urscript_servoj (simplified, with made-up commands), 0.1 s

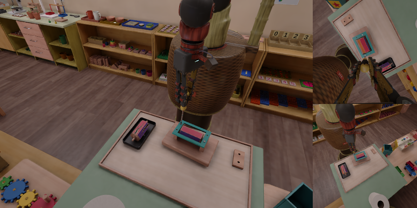R joints -5 -5 42 119 0 25 122, 383 34 933, -1 0 -100, 89 -45 -1, 24. Torso joints 263. Camera 853 170 1312, -67 -36 -65, -47 88 0
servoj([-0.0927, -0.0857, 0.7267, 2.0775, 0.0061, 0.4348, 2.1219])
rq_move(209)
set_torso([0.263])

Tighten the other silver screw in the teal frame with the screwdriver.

servoj([-0.0927, -0.1019, 0.7201, 2.0892, 0.0064, 0.4389, 1.9034])
rq_move(226)
